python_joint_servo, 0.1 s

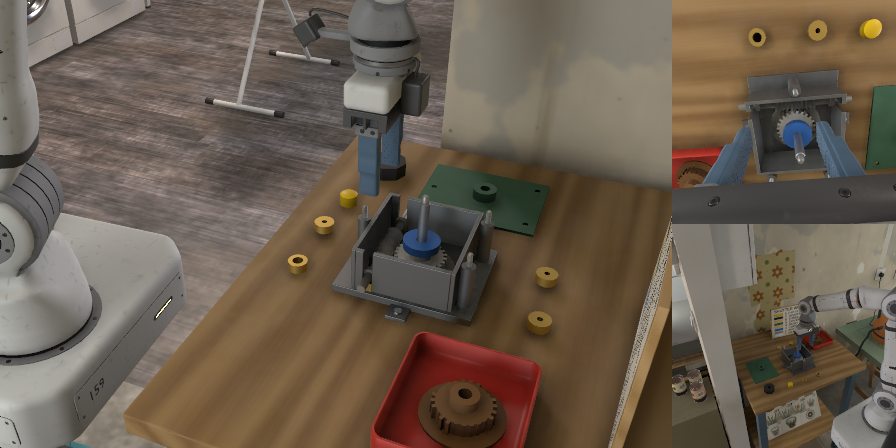R joints -21 5 110 0 65 24, 459 150 1004, 1 0 -100, 6 100 0, 60. Torso joints 385. Base. Camera 641 -534 1412, -27 78 -56, 95 33 0
arm.servo_j([-0.362, 0.092, 1.918, -0.002, 1.127, 0.421])
arm.gripper.move(0.060)
torso.move(0.385)
base.move(0.000, 0.000, 0.000)

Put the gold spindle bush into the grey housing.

arm.servo_j([-0.378, -0.025, 2.085, -0.002, 1.080, 0.438])
